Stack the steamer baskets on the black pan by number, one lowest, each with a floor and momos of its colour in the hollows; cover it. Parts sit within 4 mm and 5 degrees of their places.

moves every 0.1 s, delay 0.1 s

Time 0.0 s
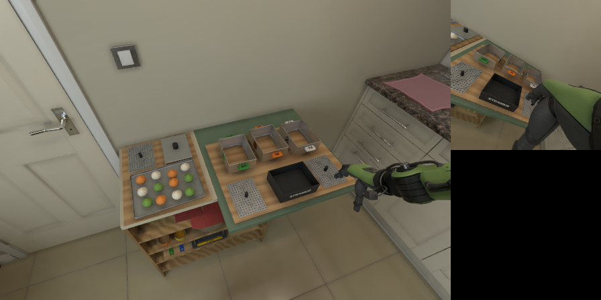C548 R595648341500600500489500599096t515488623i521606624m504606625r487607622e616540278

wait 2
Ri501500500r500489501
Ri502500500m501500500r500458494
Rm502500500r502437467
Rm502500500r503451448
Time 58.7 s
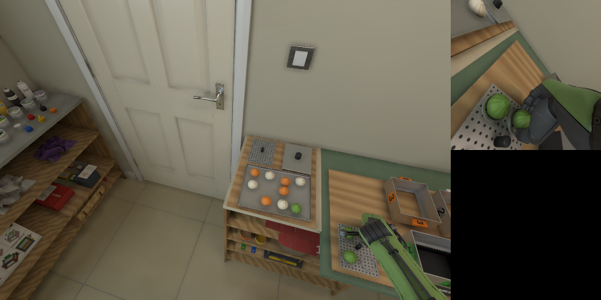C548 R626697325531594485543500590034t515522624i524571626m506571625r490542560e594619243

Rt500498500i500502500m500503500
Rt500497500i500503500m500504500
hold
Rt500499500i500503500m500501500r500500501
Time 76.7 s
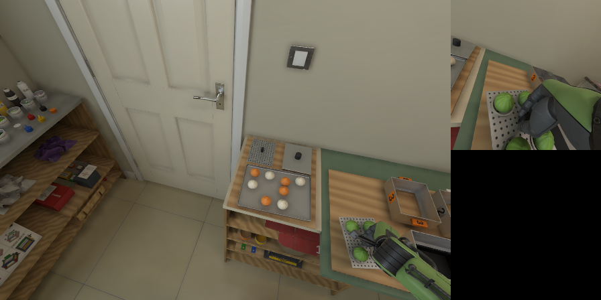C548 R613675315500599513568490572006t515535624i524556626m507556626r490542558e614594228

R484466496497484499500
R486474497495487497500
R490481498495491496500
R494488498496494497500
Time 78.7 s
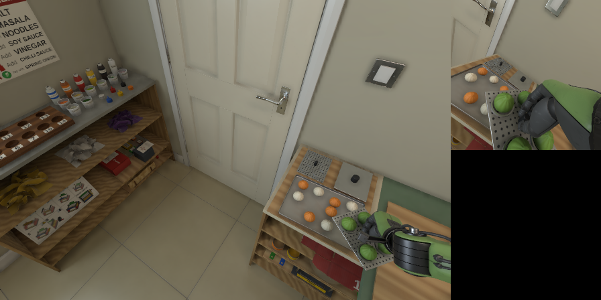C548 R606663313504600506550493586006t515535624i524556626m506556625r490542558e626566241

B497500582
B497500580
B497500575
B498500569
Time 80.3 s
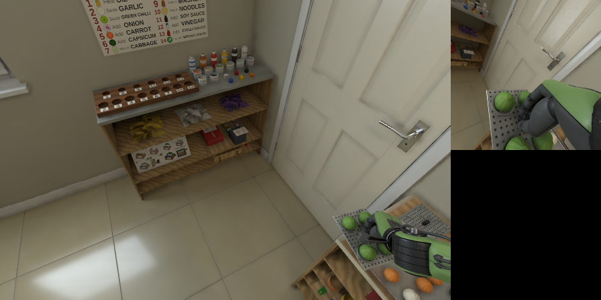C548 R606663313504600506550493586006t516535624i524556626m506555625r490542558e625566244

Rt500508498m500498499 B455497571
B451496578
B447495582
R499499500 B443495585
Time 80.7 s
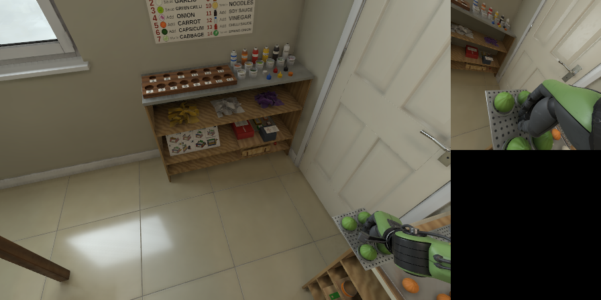C548 R606663313504600506550493586006t515535625i524556626m506556626r490542558e625566245

B441494586
B441494587
R500499500 B441494586
B443494581
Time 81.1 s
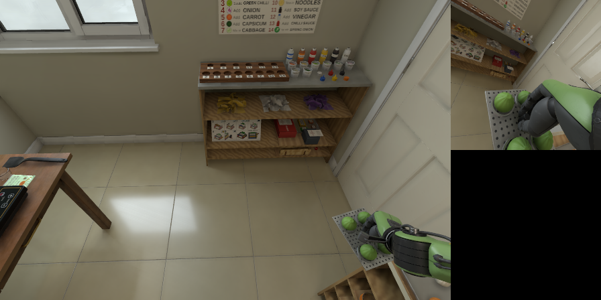C548 R606662313504600506550493586006t515535625i524556626m506556626r490542558e625566245

B445494578
B448495572
B452495563
B457496556
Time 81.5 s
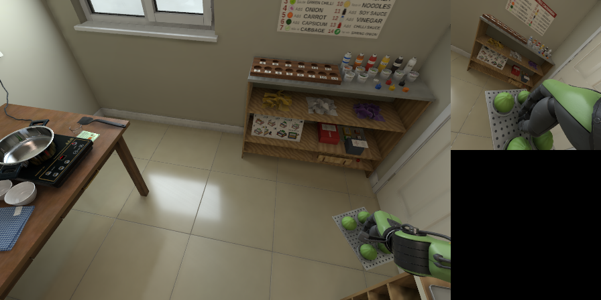C548 R606662313504600506550493586006t515535625i524556626m506556626r490542558e626566245

B463497548
R500501501 B470497539
B477497530
B485498520
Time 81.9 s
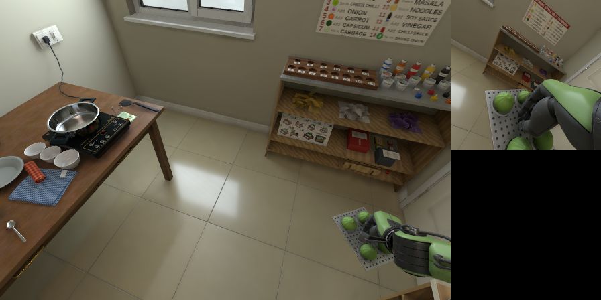C548 R606663313504600506550493586006t515535625i524556626m506556626r490542558e625566245

R500500501 B492498508
B496498499
B493498490
B485498479
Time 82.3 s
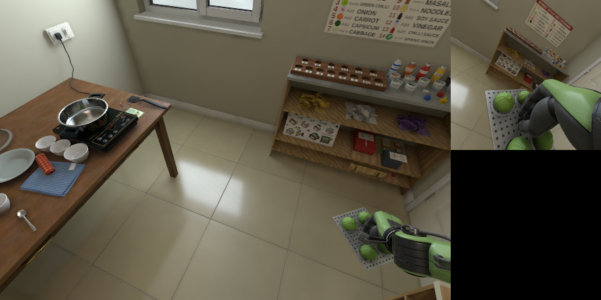C548 R606663313504600506550493586006t515535625i524556626m506556626r490542558e625566244

R500499498 B476499465
B469500449
R501498495500501500500 B462501434
B456502425
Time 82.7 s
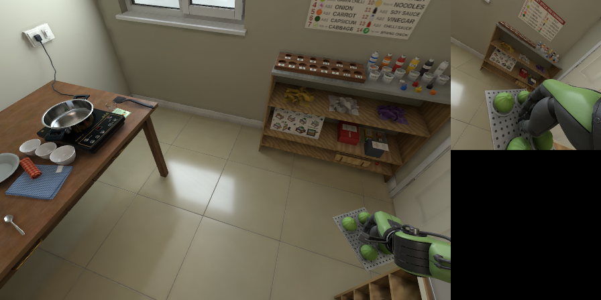C548 R606663313504600505550494586006t515535625i524556626m506556626r490542558e625565245

B451503418
R499499499 B448504412
B444505409
B442506407
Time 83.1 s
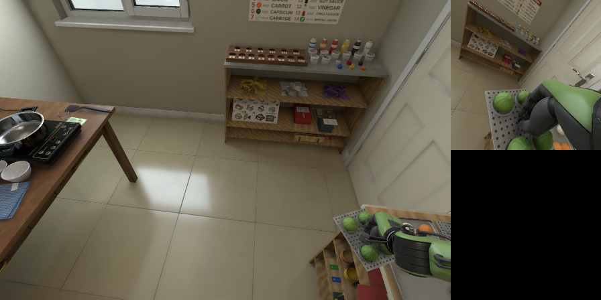C548 R606663312504600505551494586006t515535625i524556626m506556626r490542558e623565253

B440506408
B441507411
B443507415
B446506420
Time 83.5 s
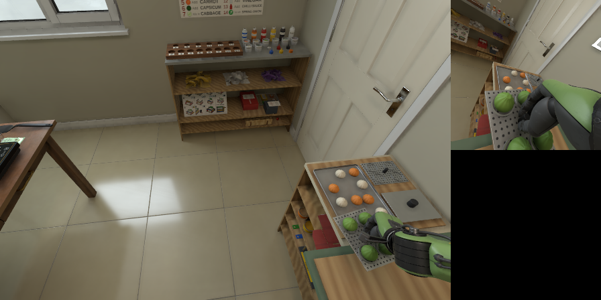C548 R606663313504600505551494586006t515535625i524556626m506556626r490542558e625565246

R498499501 B450506429
B454505436
R498499501500500500500 B460504446
B466504457
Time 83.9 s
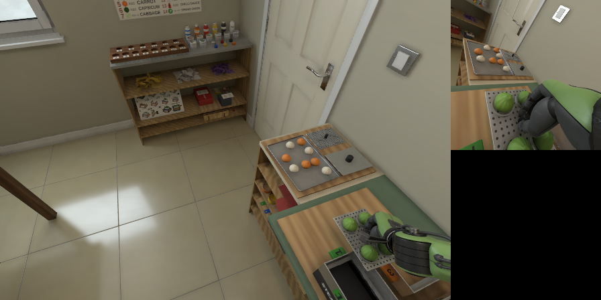C548 R606663313503600506551493586006t515535625i524556626m506556626r490542558e625565247

B474503467
B482503479
R498500503 B490502490
hold
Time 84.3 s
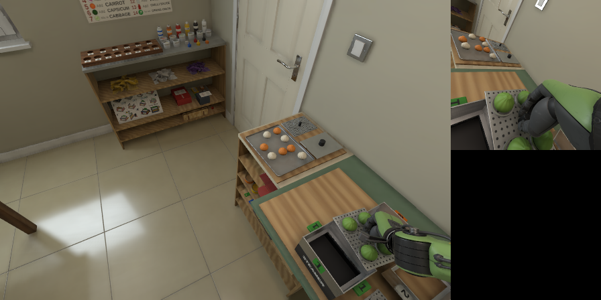C548 R606663313503600506550493586006t515535625i524556626m506556626r490542558e625566246

hold
hold
hold
hold
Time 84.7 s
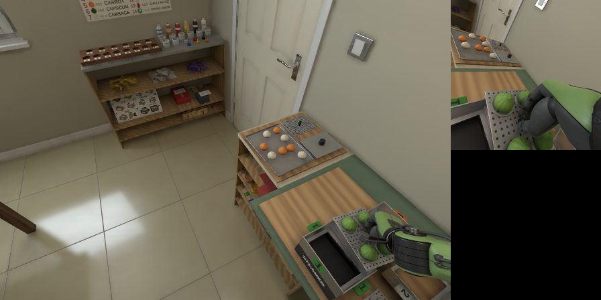C548 R606663313503600506550494586006t515535625i524556626m506556626r490542558e625565245

hold
hold
hold
R500499500500501500500 B500500500
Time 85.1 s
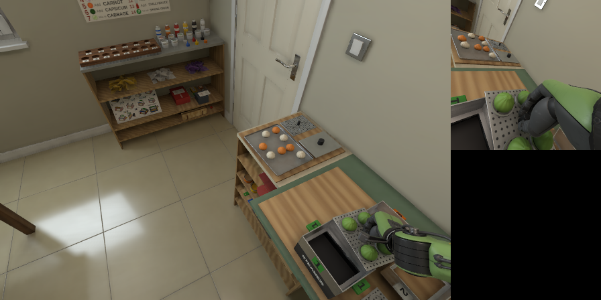C548 R606663313503600506550494586006t515535625i524556626m506556626r490542558e625565245

R499498499500502500500
R495495498501502500500
R491493498501502499500
R483494495501500501500
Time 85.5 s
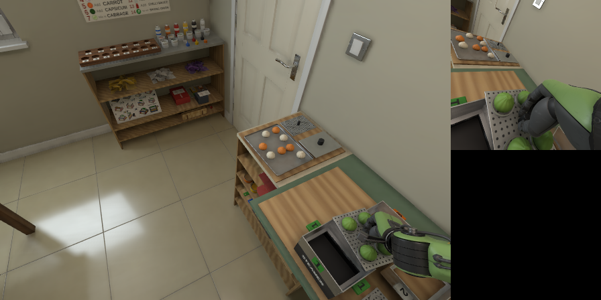C548 R604661312504600506553493585006t515535625i524556626m506556626r490542558e625565246

R476496491500499502500
R475498490500497503500
R478499492500496503500t502508498i499496499
R482500494499495503500
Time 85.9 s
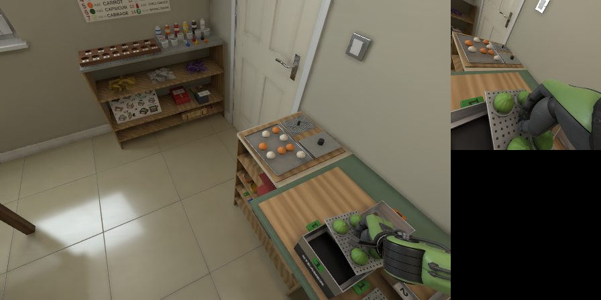C548 R594660309500600506549495587006t515535625i524557626m506556626r490542558e624571240

R484501495499495502500
R481502494499493502500
R477503492500492503500
R480504492500493503500
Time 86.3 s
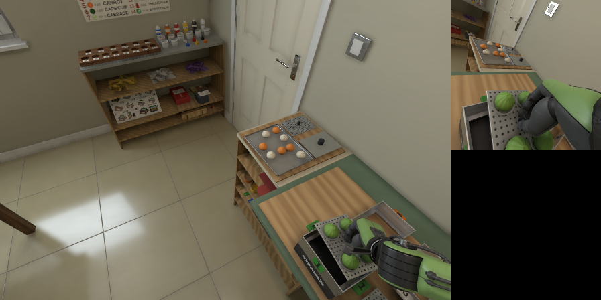C548 R587661306496600505542497591006t516536625i524557626m506556626r490542558e623576234

R485504494500494502500
R492504498500496501500
R496502500
R499501500500499500500
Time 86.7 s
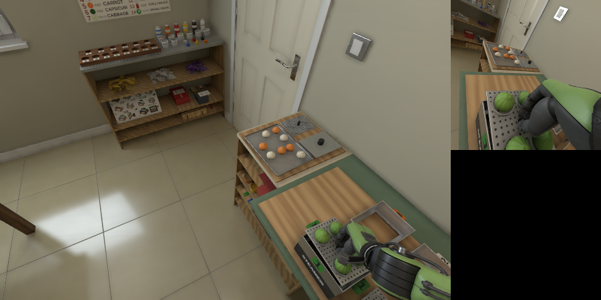C548 R583663305494600505536498593006t516536625i524557626m506556626r490542558e620582229

hold
hold
hold
R500499500500499499500
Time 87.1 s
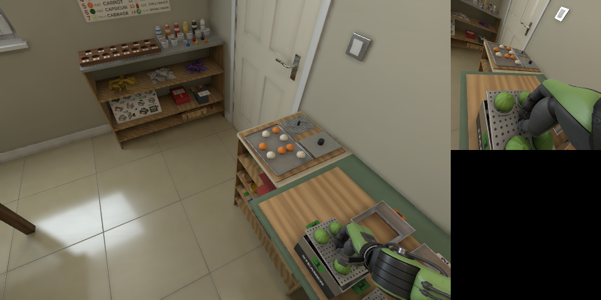C548 R583663305494600505536498593006t516536625i524557626m506556626r490542558e620582229

R501499500499499497500
R502498499499498495500t500507497
R503498498499497495500
R503499498499497494500
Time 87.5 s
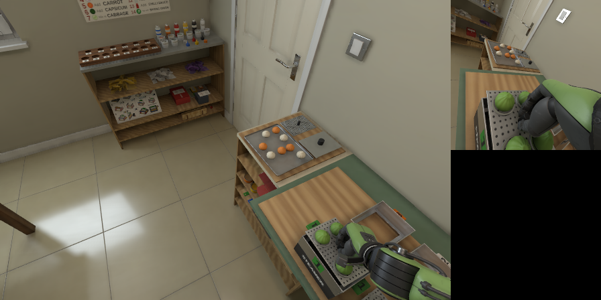C548 R584663304499600503533497594006t516536624i524557626m506556626r490542558e620582229

R503500498498497494500
R502499499499498495500
R502499499499499496500
hold
